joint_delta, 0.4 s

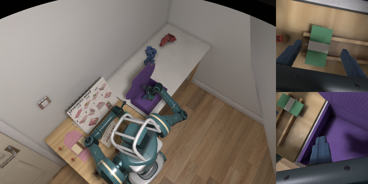R joints -19 49 40 124 -99 97 -34, 337 -390 957, 35 35 -87, 72 -70 0, 0. L joints 63 -5 -80 83 -117 78 -3, 375 -186 879, 2 -34 -94, -100 -5 0, 84. Torso joints 400. Base. Camera -175 247 2461, 34 -37 -86, -71 -70 2

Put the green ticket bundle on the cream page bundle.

L477497480463487464471500
